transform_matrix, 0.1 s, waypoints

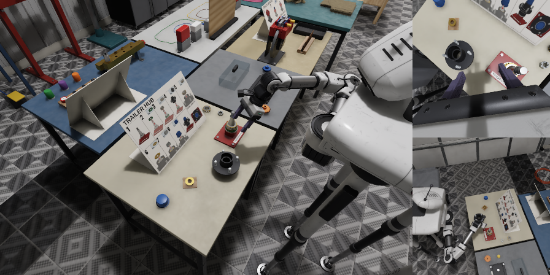R 573 21 187, 23 44 -87, 89 -46 1, 75. Base. Camera 192 643 944, 44 -47 -77, -73 -68 0
matrix: 0.398 0.887 0.235 0.573 0.772 -0.462 0.437 0.021 0.496 0.007 -0.868 0.187; gripper: 0.075
base: 0.000 0.000 0.000

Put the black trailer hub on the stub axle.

matrix: -0.050 0.998 -0.030 0.548 0.868 0.058 0.493 0.095 0.494 -0.001 -0.870 0.157
